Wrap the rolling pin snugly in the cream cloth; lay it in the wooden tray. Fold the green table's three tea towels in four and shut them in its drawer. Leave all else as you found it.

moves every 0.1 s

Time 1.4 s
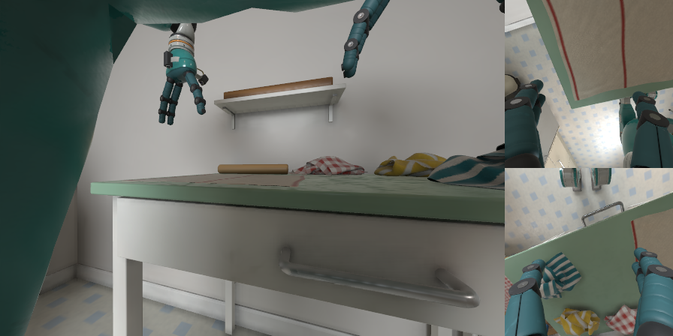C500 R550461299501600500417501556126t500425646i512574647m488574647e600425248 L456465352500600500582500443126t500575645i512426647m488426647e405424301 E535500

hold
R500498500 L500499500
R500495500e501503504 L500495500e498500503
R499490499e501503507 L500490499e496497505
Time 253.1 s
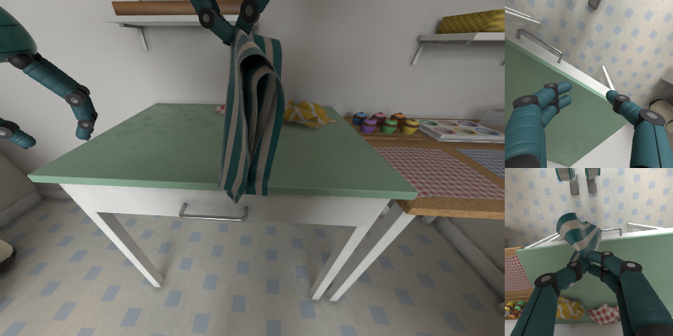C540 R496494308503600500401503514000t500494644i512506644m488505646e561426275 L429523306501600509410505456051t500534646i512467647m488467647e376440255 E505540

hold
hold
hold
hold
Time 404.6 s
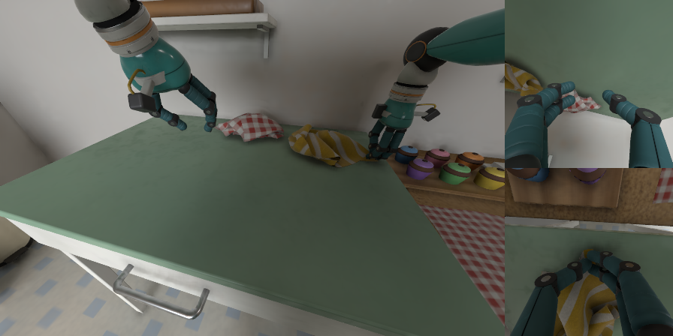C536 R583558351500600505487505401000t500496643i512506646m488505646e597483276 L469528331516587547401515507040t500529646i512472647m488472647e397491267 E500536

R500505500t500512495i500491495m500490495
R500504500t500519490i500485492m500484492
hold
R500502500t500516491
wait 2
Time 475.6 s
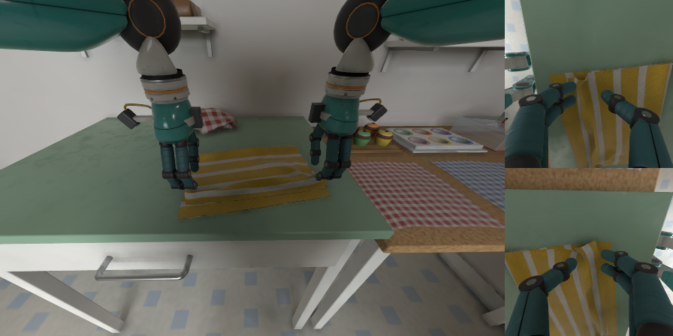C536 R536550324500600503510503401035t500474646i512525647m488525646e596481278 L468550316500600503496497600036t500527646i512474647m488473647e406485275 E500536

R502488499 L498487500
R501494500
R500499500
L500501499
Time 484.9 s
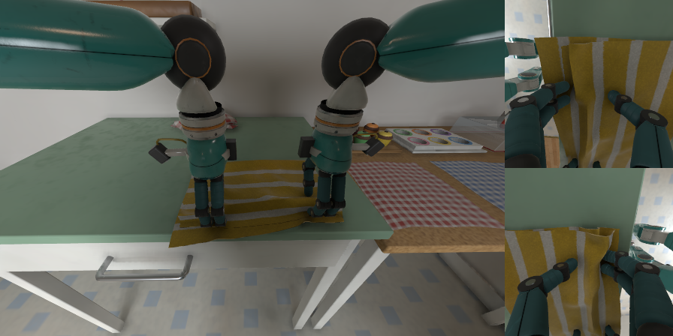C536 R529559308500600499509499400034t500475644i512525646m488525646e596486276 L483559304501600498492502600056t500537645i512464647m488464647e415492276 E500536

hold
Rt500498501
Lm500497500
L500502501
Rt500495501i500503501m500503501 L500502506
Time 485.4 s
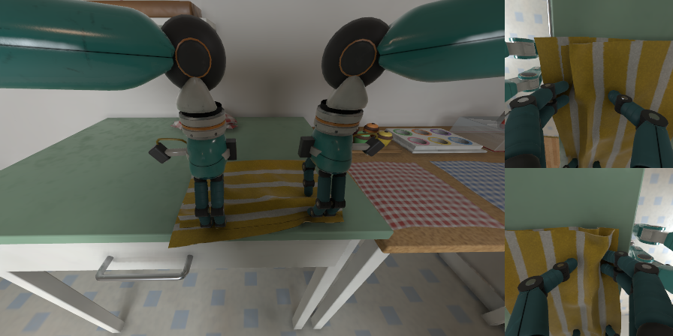C536 R529559308500600499509499400034t500474645i512525646m488525646e596486276 L483559304501600498492502600058t500537645i512462647m488463647e415492276 E500536

R501504499i500504501m500504501 L499502511i500499500m500498500
Rt500487501i500513501m500513501 L498502514
R501504499t500495500i500507500m500507500 L498502514i500502500m500502500
R501504498t500487500i500515500m500515500 L498502514i500503500
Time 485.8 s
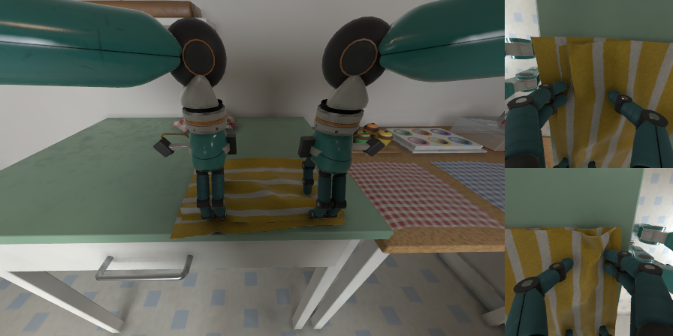C536 R529559308500600499508499400047t500467645i512531646m488531646e596486276 L482559309501600498492502600061t500537645i512460647m488460647e416492277 E500536

Rt500488500i500514500m500514500 L499502513t500501500i500504500m500503500
Rt500487500i500514500m500514500 L499502508500501500500m500504500
Rt500491500i500510500m500511500 L500503503499501500500i500504499
L500504501498500500500m500504500
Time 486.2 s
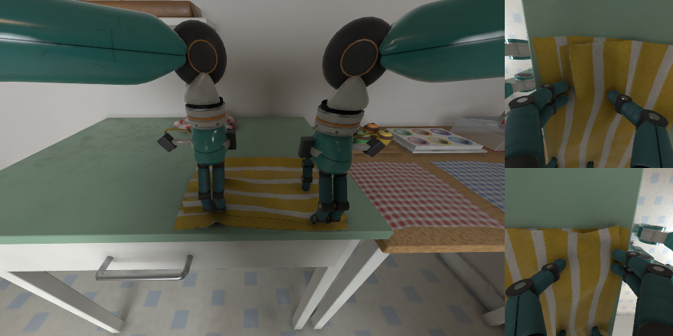C536 R529559308500600499508499400067t500457645i512541646m488540646e596486276 L482559312501600497493503600059t500537645i512462647m488461647e418491278 E500536

Rt500499500i500502500m500502500 Lt500502500
Rt500509500i500493500m500493500
Rt500518498i500486499m500486499 L499504500499500500500t500503501i500499501m500502500
Rt500525496i500480498m500481498 Lt500503501
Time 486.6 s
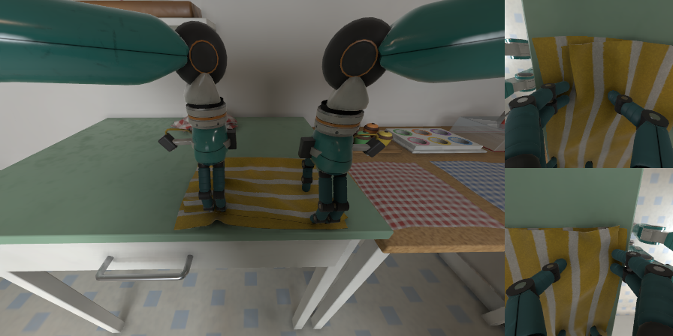C535 R529559307500600499508499400059t500462645i512538646m488537646e596486276 L482559313501600496493504600056t500537645i512464646m488463647e418491278 E500536

Rt500518497
Rt500508499i500490500m500491500 Lt500504501
Rt500502501i500495501m500495501
Rt500499501 Lm500501500
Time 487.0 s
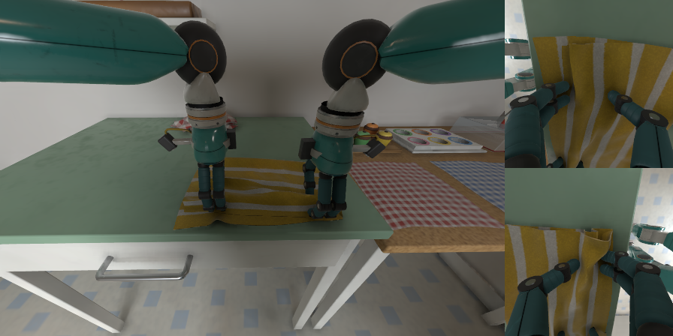C535 R529559307500600498509498400028t500478643i512523645m488523645e596486276 L482559313501600496493504600056t500537645i512463647m488464647e418491278 E500536

Rt500499502i500499501 Lt500505501
Rt500498502m500500501 Li500499500
Ri500500501 Lm500500499
Rt500497501i500501501m500501501 Lt500508501i500496500m500497500
Rt500491501i500507501m500507501 L500504498i500495500m500496500
Rt500491501m500508501 L500504497t500511500i500493499m500494500
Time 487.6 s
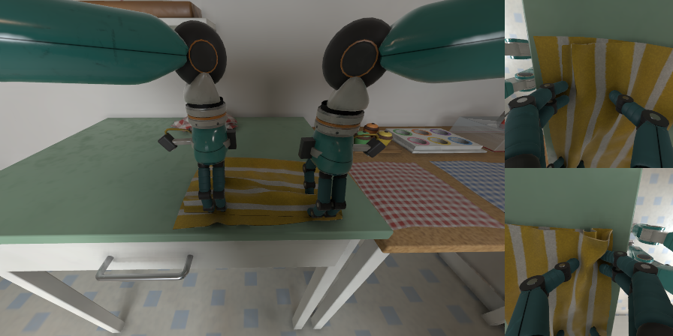C535 R529559307500600499509499400030t500476644i512524646m488523646e596486276 L482559312501600496493504600062t500540646i512461647m488462646e418491278 E500536

Rt500482501i500517501m500517501 L499505497t500510500i500496500
Rt500492501i500508501m500509501 L499504497499500501500t500512500i500495500m500494500
R501504500t500485501i500515501m500516501 L499504496t500511500i500497500m500495500
Rt500492500i500510500m500511500 L499504496t500512499i500494500m500492500
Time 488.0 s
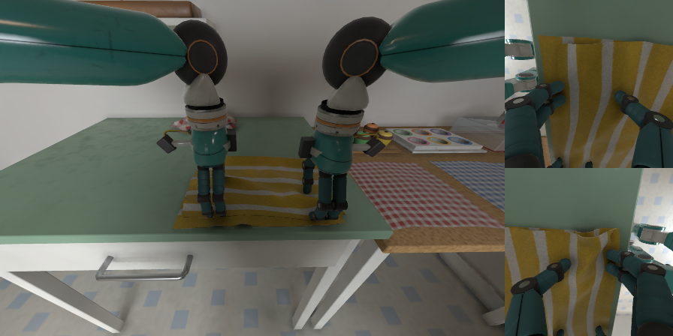C535 R529559308500600499508499400053t500464645i512534646m488534646e596486276 L482559311500600497493504600075t500548646i512456647m488457646e417491278 E500536

R501504500t500488500i500513500m500514500 L499504497499500500500i500494500m500492500
R501504500i500510500m500511500 L499504497t500511499i500494500m500493500
Rt500493500i500509500m500510500 L499503497m500497500
L499503497t500507500m500498500
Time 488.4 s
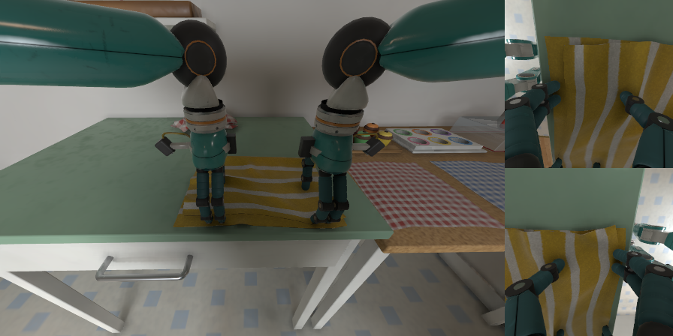C536 R529559308500600499508499400071t500455645i512543646m488543646e596486276 L482559309501600497493503600090t500557645i512450647m488449646e417492277 E500536

Rt500497500i500504500m500504500 Lt500504500
Rt500506500i500496500m500495500 Lt500502500
Rt500514499i500490500m500488500 Lt500500501
Rt500521498i500485499m500483499 Lt500499501
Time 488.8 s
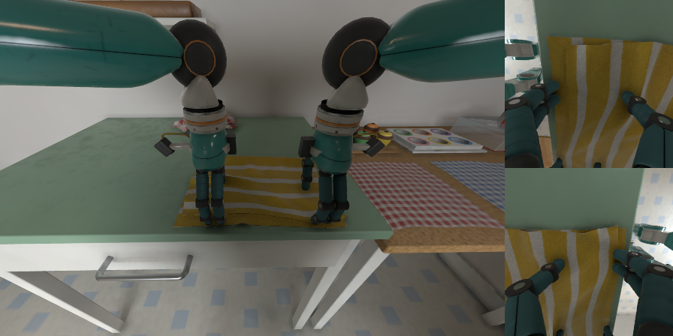C536 R529559308500600499508499400066t500458645i512541646m488541646e596486276 L482559309501600497493503600092t500558645i512449647m488449646e417492277 E500536

Ri500486499 Lt500498501
Rt500513498i500487499m500487499
R501499500t500505500i500492500m500492500 L499500499t500494500i500503500m500503500
R501494500 L499494499t500489500i500506500m500507500
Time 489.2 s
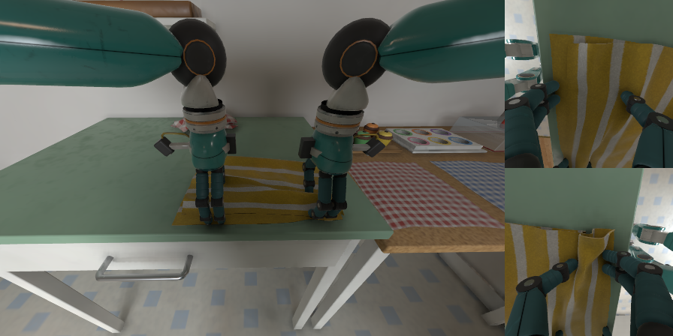C536 R530559307500600498509498400033t500476643i512526645m488526645e596486276 L482559309500600497493503600090t500556645i512449646m488449646e416492277 E500536

R500489501i500498501 L499488500t500486500i500509500m500509500
R500486500t500495502i500503502m500504502 L500485500t500501500i500501500m500501500
R501486501501503501500t500487501i500512501m500513501 L495486502501496499500t500503500i500501500m500501500
R502487505503509501500t500488502i500510501m500511501 L488486506504489499500i500501500m500501500
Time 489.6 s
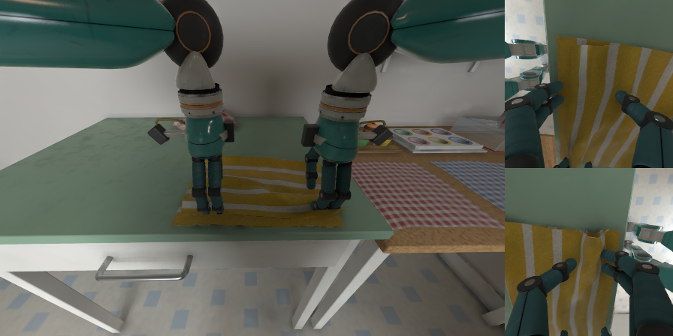C536 R530553308499600500507500400040t500471645i512528647m488528647e597483276 L481553309501600497491503600079t500550646i512454647m488455646e415489277 E500536

R503487507504513501500t500492500i500508500 L483486508505485498500t500496500
R503486507505514502500t500499500i500501500m500501500 L481487509505485498500t500497500
R504486507505515502500t500499500i500501500m500501500 L481487509505485498500t500491500i500506500m500506500
R504487507505515502500t500501500i500499500m500499500 L482486509505485498500t500496500i500504500m500504500
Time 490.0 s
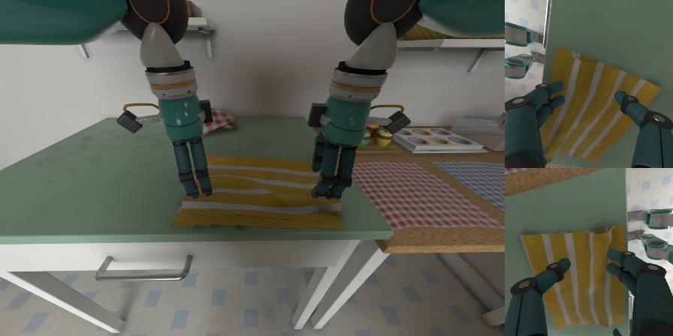C536 R531547311497600507485507401054t500464645i512535647m488535647e600481275 L473546313503600506468496595073t500546646i512457647m488457646e406486274 E500536

R503487507505514502500t500502500i500498500m500498500 L482486509505485498500t500496500i500505500m500505500
R503486507504514502500t500508499i500494499m500494499 L482487509505485499500t500495500i500505500m500505500
R504486507504514501500t500502500i500499500m500499500 L482487509505485499500i500505500m500505500
R503486507505514501500t500509499i500493499m500493499 L482487509505485498500t500495500i500505500m500505500
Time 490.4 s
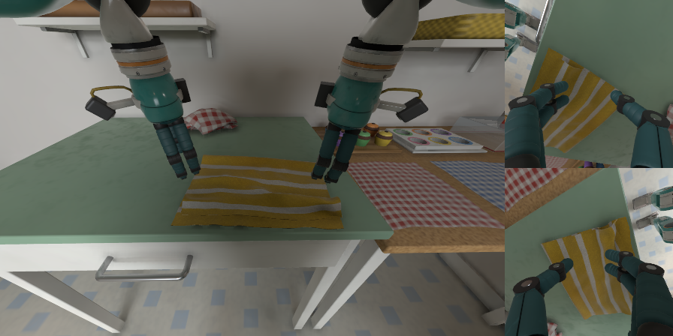C536 R533540314497599515464513408046t500469645i512531646m488531646e602478274 L465540317503599514447489584060t500540646i512463647m488463647e399483271 E500536

R503486507505514502500t500502500i500497500m500497500 L482486508505485498500t500495500i500505500m500505500
R503486507505514502500t500506499i500495499m500495499 L481486509505485498500t500494500i500505500m500505500e487490494
R504486507505514502500t500511497i500491498m500491498 L482486509505485498500t500489500i500505500m500505500
R503487507505514502500t500502500i500499500m500499500 L482486509505485498500t500495500i500505500m500505500
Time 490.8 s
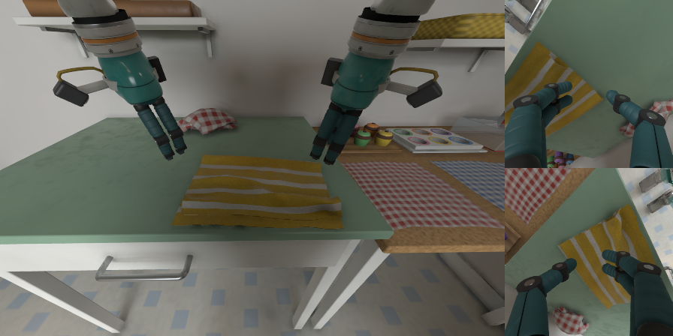C536 R534534318498597523445518419033t500476644i512526645m488526645e604476274 L457533321502597523429485569048t500533646i512468647m488469647e393479268 E500536

R502491505503510501500t500507499i500494500m500494500 L487490506504488499500t500495500i500505500m500505500
R501496502501505500500t500494502i500503501m500503501 L494496503t500496499i500503500m500503500
Rt500495502i500502501m500502501 Lt500488497i500508498m500508498
Lt500496499i500503499m500503499
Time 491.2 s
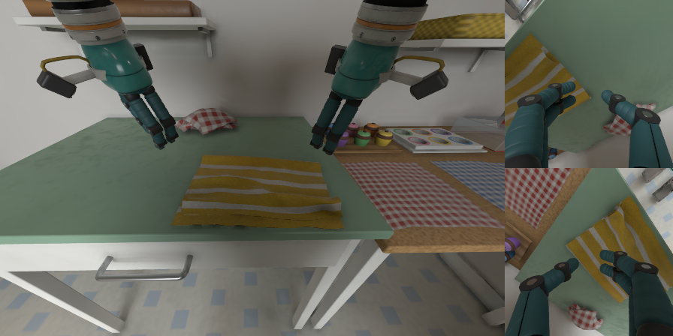C536 R535531319500597526437520425033t500475645i512525646m488525646e604475274 L453531323500597526422483560034t500525645i512474646m488474646e391478267 E500536

Lt500502500i500500501m500500501
Lt500505501i500498501 B501501500
Lm500498501 B502505500
B504511500
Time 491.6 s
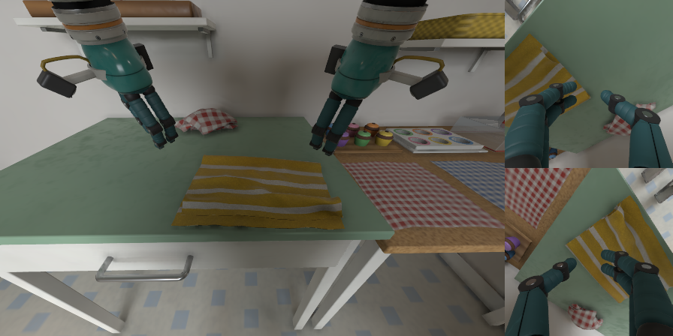C536 R535531319500597526437520425036t500473646i512526646m488526646e603475274 L453530323500596526422483560035t500526645i512474647m488474647e391478267 E500536

Lt500501501 B506516500
R498500501 B508521500
B510525500
B511529501
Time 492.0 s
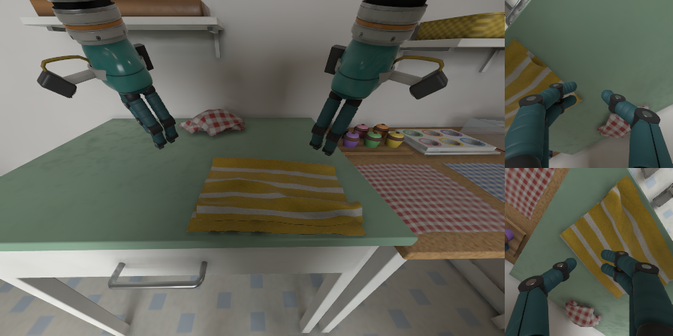C536 R535531319500597526437520425036t500473646i512526646m488526646e604475274 L453530323500596526422483561036t500527646i512474647m488474647e391478267 E500536

B512531501
B513534500
B513535500
B513536500
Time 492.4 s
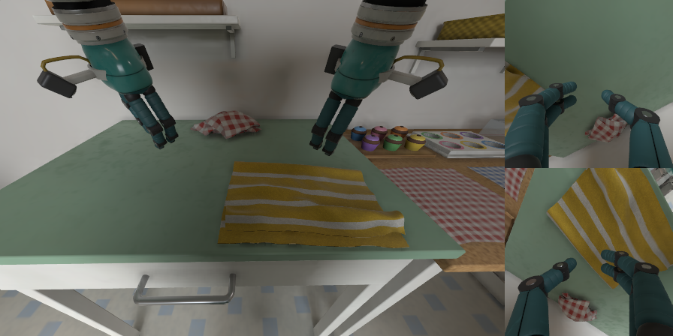C536 R535531319500597526437520425036t500473646i512526646m488526646e604475274 L453531323500597526422483561036t500527646i512474647m488474647e392478267 E500536

B514536500
B514535500
B513533501
B512531501
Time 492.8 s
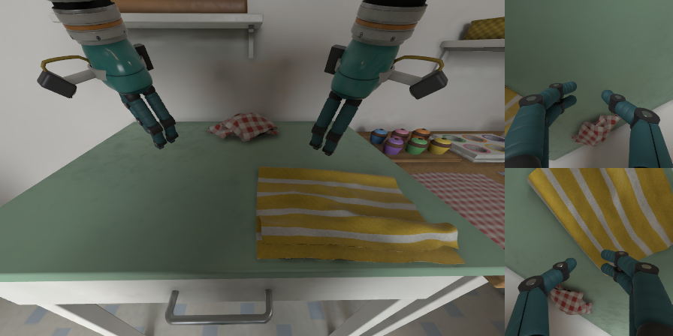C536 R535531319500597526437520425036t500473646i512526646m488526646e604475274 L453531323500597526422483561036t500527646i512474647m488474647e392478267 E500536

B510528500
B509524500
B508520500
B506515500
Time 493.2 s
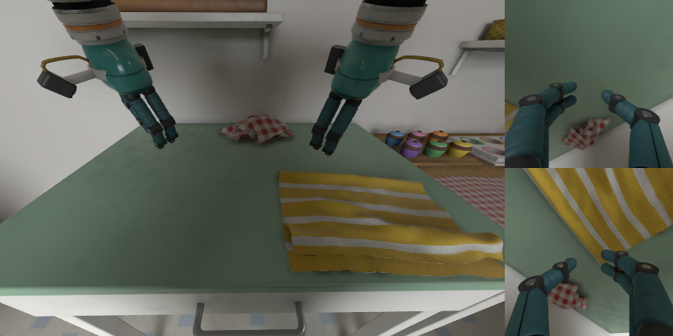C536 R535531319500597526437520425036t500473646i512526646m488526646e604475274 L453531323500597526422483561036t500527646i512474647m488474647e392478267 E500536

B504510500
hold
hold
hold
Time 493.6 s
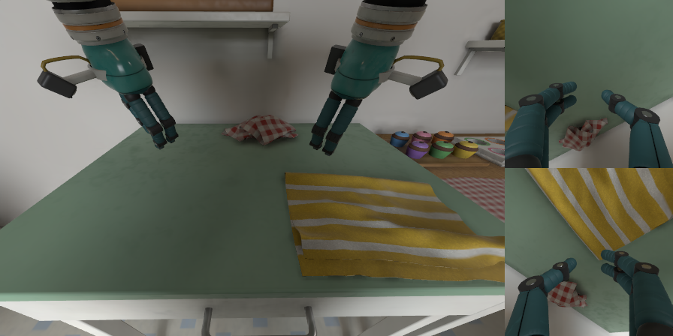C536 R535531319500597526437520425036t500473646i512526646m488526646e604475274 L453531323500597526422483561036t500527646i512474647m488474647e392478267 E500536

hold
hold
R502501512502505504500i500501500m500501500 L503501511503496498500i500499500
R506504524504510508500t500499500 L509503521505491496500t500501500m500499500
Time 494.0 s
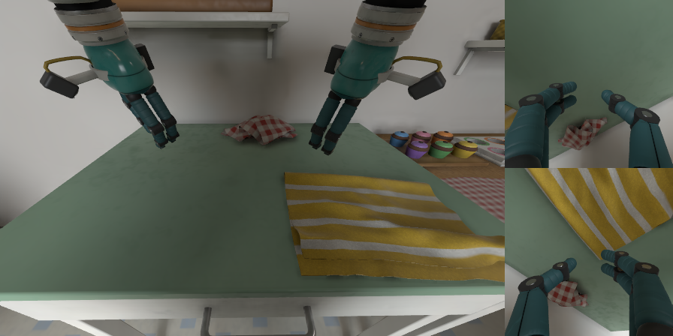C536 R535531321498596527434519427036t500473646i512526647m488526646e604476274 L454531325500596528421483558037t500527646i512474647m488474647e392478268 E500536

R509507529504511509500i500501500 L511505525505490495500i500499500
R508507529504511509500t500499500i500501500m500501500 L510505525506490495500i500499500
R507506528504512509500t500499500i500501500 L509505525506490495500i500499500
R506507527504512509500t500499500i500501500m500501500 L510506524506490495500t500501500i500499500m500499500
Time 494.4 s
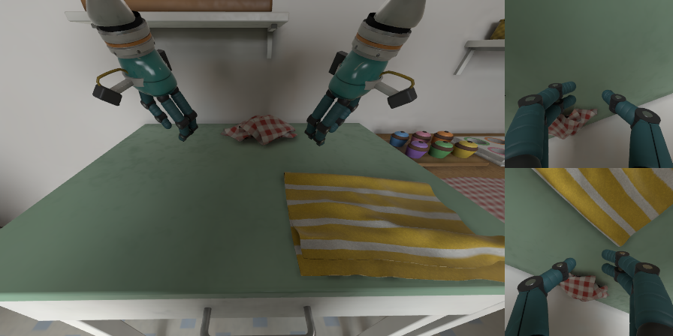C536 R538534334490594533420513441038t500472646i512527647m488527646e605479272 L458533336502593536411485544038t500528646i512473647m488473647e398482271 E500536

R507507528504511509500i500501500m500501500 L510505524506490495500i500499500
R507507528504511509500t500499500i500501500m500502500 L510506524506490495500t500501500i500499500m500498500
R507507528505512509500i500501500m500501500 L510506524506490495500i500499500
R507507528505512508500t500499500i500501500m500501500 L510506524506490495500t500501500i500499500
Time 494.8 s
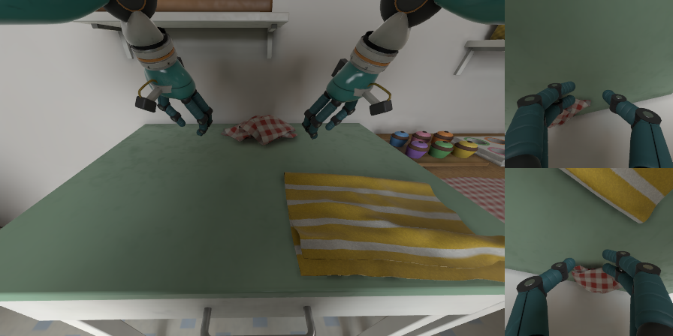C536 R540537345485591539411505455040t500471646i512528647m488528646e604484272 L462535346503590543405489530040t500529646i512472647m488472647e404486274 E500536

R507506528504511508500i500501500 L510505524506490496500i500499500
R506507527504511509500t500499500i500501500m500501500 L510505524506490496500t500501500i500499500m500499500
R507507527505512509500t500499500i500501500 L511505524506490495500i500499500
R507507528505512509500t500499500i500501500m500501500 L511505524506490495500t500501500i500499500
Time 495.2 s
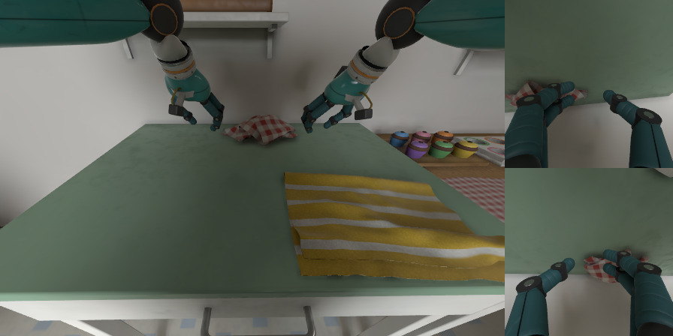C536 R543540359480585549404493473042t500470646i512529647m488529646e601488272 L467538358501586552401494512042t500530646i512471647m488471647e413489276 E500536

R507507528504511509500t500499500i500501500m500501500 L510506525506490495500i500499500
R506507525504510508500 L509506523505491495500
R504504515503507505500 L506503513503494497500
R501501505
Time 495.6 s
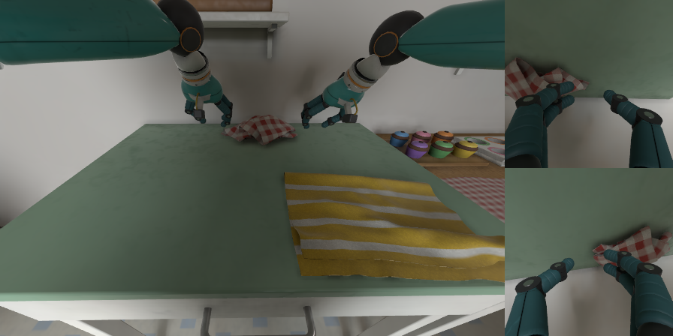C536 R545542370478580556402483487043t500469646i512529647m488530646e597492273 L470540367499582557400500499043t500531646i512471647m488471647e421491279 E500536

L500499500
hold
L500501500
hold
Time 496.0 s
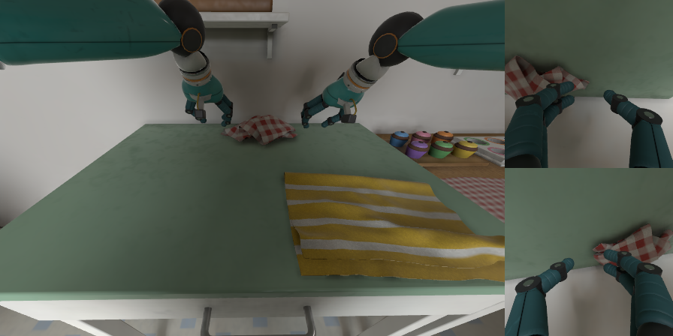C536 R545542370478580556402483487043t500469646i512530647m488530646e597492273 L470540368499582557400500499043t500531646i512470647m488471647e421491279 E500536

L500501500
R500500500 L500501500
hold
hold
R507494492499498503500 L508501505503505500500t500499500i500501500m500501500
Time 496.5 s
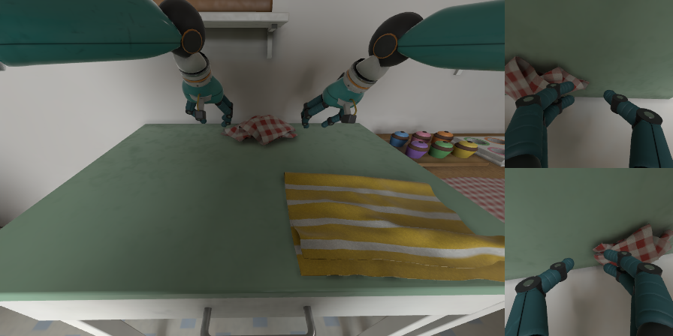C536 R545542370479580556402483487043t500469646i512530647m488530646e597492273 L470540368499582557400500499043t500531646i512470647m488471647e421491279 E500536

R514488484498496505500 L516503509505510499500
R518486482497496506500 L519503510505511499500t500495499i500503499m500504499
R517486482497496506500 L519503510505511499500t500496500i500503500
R516486482497496507500 L518503511505511499500t500495499i500504499m500504499
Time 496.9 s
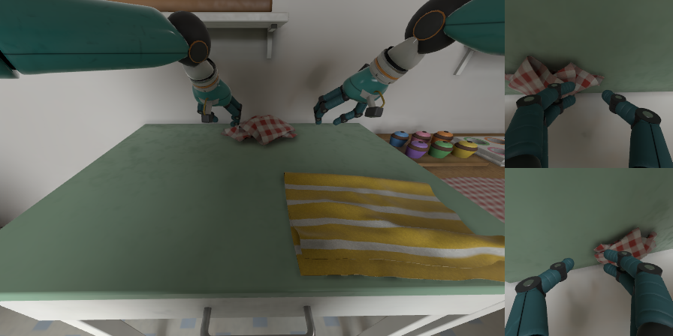C536 R552537363469580552405475482043t500469646i512530647m488530646e608490267 L478541372510577563401501514037t500527645i512473646m488473646e424492279 E500536

R516486482497496507500 L518503511505512499500t500490497i500508498m500508498
R516486483497496506500 L518502511505512499500t500498500i500501500m500501500
R515487484497496506500 L517502510505511499500t500494499i500504500m500504500
R509492490 L510502506503506500500t500504501i500499501m500498501
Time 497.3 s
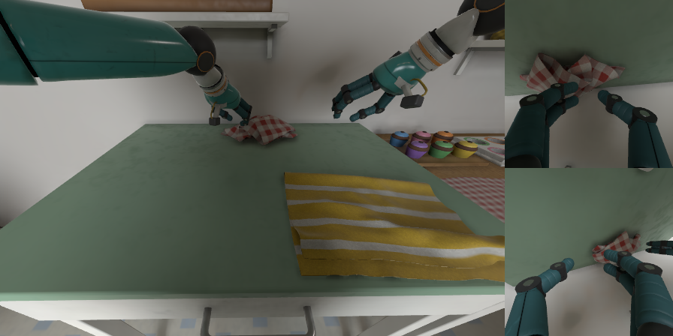C536 R559531355458578546409465478043t500469646i512530647m488530646e616488261 L486542377522572566405500531028t500522644i512477646m488477646e429493280 E500536

R502497497499499501500 Lt500504501i500499501
hold
R500500500 Lt500502501
hold
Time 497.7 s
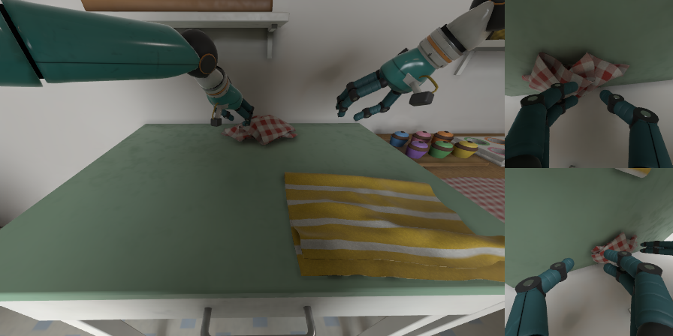C536 R560530354457578545410464477043t500469646i512530647m488530646e617487260 L487543378522572566405500533032t500525645i512476647m488476646e430493280 E500536

hold
hold
R501501500
hold
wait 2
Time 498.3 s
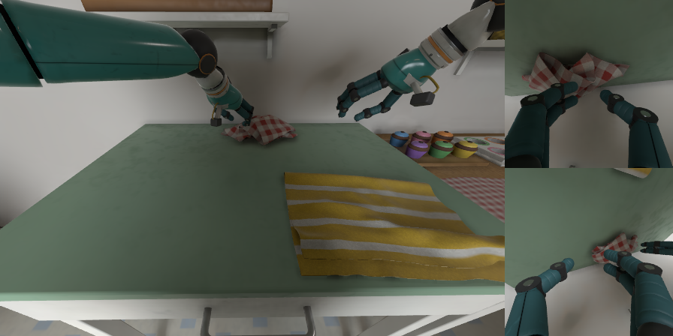C536 R560530354457578545410464478043t500469646i512530647m488530646e617487260 L487543378522572566405500532032t500525646i512476647m488476646e430493280 E500536

L500500500502505504500
L501500500503510509500
L501500500504512511500
L501501500504512511500
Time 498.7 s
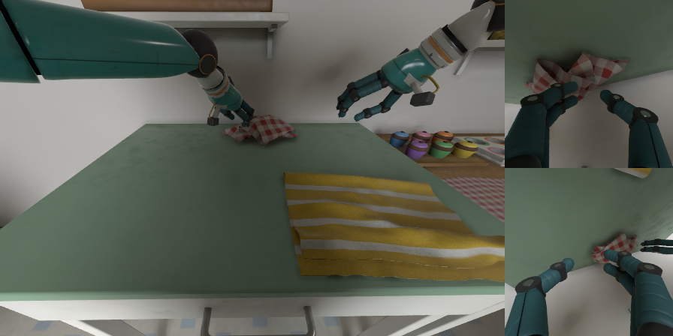C536 R560530354457578545410464478043t500469646i512530647m488530646e617487260 L487542378523572566411488543032t500525646i512476647m488476646e430492280 E500536

L501501500504512510500
L501499500504512510500t500501500i500499500m500499500
L501500500503511511500
L501501500503511511500
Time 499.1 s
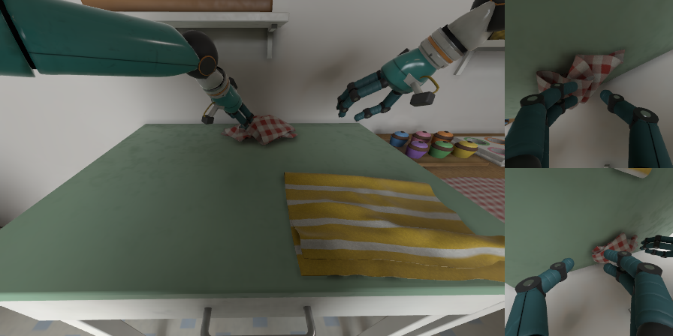C536 R560530354457578545410464478043t500469646i512530647m488530646e617487260 L487543378523572566423472557033t500526646i512476647m488476646e430490281 E500536

L501501500504512511500
L500500500504511510500i500499500m500499500
L501500500504511510500
L501500500504511510500
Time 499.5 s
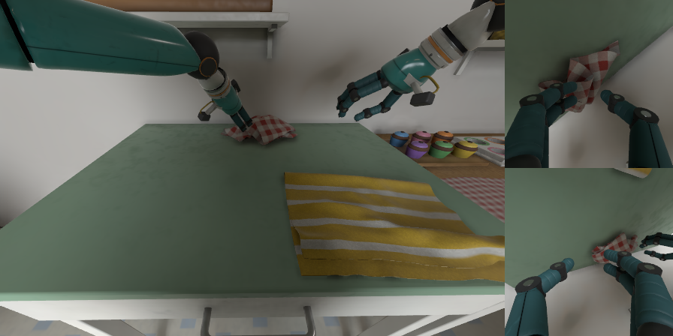C536 R560530354457578545410464478043t500469646i512530647m488530646e617487260 L488543378523571566440457567034t500526646i512475647m488475646e430488281 E500536

L501501500503512511500
L501500500503512511500t500501500m500499500
L501500500504511511500
L501500499504511510500
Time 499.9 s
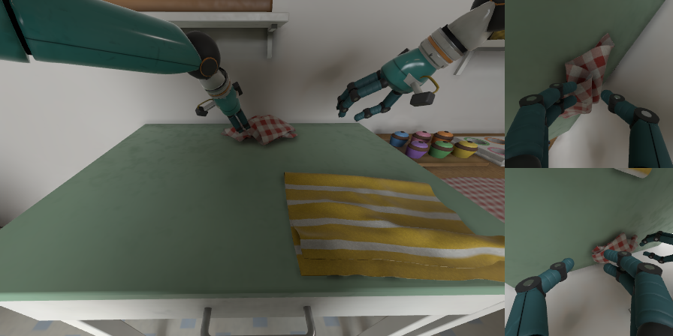C536 R560530354457578545410464478043t500469646i512530647m488530646e617487260 L488543378523572566460445573035t500527646i512475647m488474646e430486282 E500536

L501501499504512510500
L501500500504512511500t500501500i500499500
L501500500503511511500
L502500500503511510500
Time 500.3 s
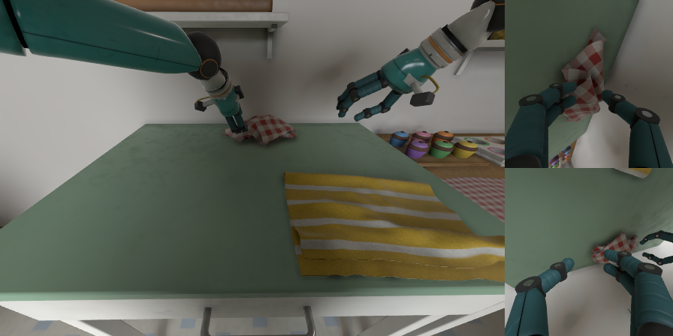C536 R560530354457578545410464478043t500469646i512530647m488530646e617487260 L489543378523572566483436575037t500528646i512474647m488474646e430484283 E500536

L501501500504511510500
L501501500504512511500i500499500m500499500
L501500500504512511500
L501500500503510510500
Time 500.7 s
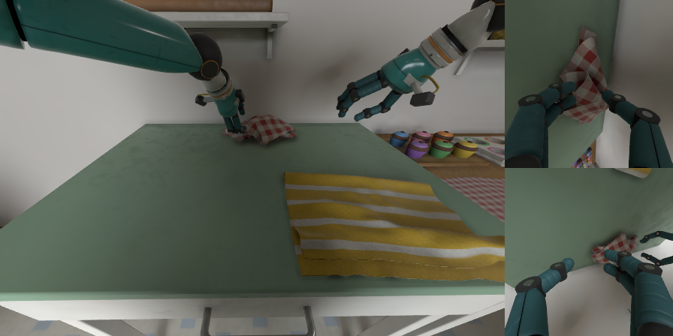C536 R560530354457578545410464478043t500469646i512530647m488530646e617487260 L489543378523571566508431572038t500528646i512473647m488473646e431482283 E500536

L501504503502506506500
L503507506
L503509507
L503509508
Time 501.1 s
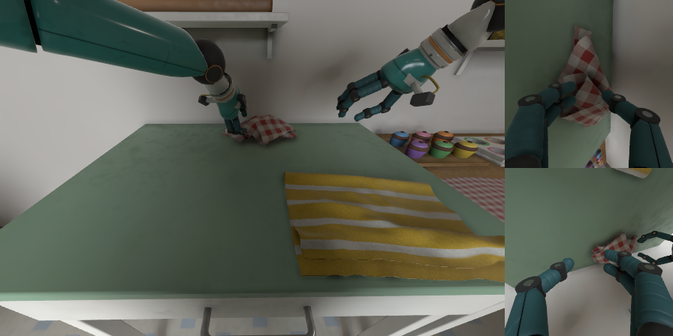C536 R560530354457578545410464478043t500469646i512530647m488530646e617487260 L490546380523572566515430570038t500528646i512473647m488473646e435484283 E500536

L503509508
L503509508
L503508508
L503507507500500500500
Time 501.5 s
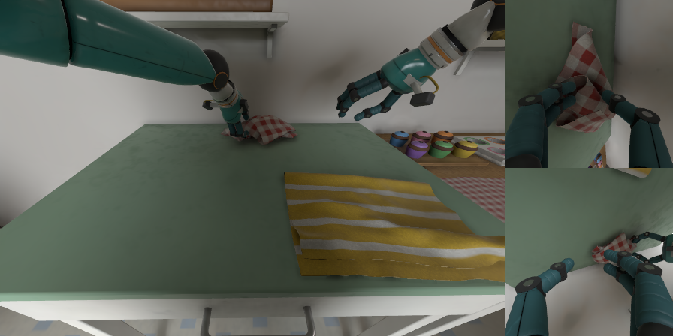C536 R560530354457578545410464478043t500469646i512530647m488530646e617487260 L491550383523572566515431570038t500528646i512473647m488473646e443486283 E500536

L502504504
hold
hold
hold
hold
